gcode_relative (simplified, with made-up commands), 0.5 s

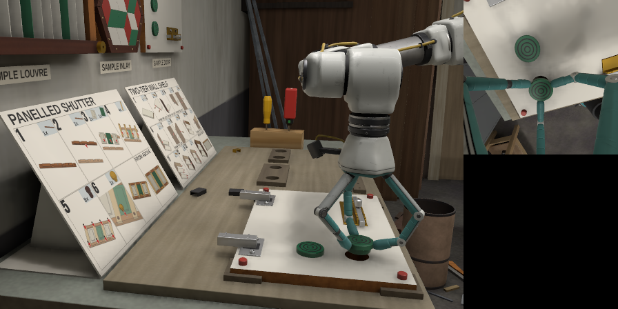R 537 49 34, 0 0 -100, -98 -20 0, 42, tips 0 -27 167, 24 14 168, -24 13 167. Base. Camera 956 596 360, -33 -91 -23, -94 34 1

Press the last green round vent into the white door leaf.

G91 G1 X1.0 Y-0.8 Z-11.4 A0.0 B0.0 C0.0 S27.0
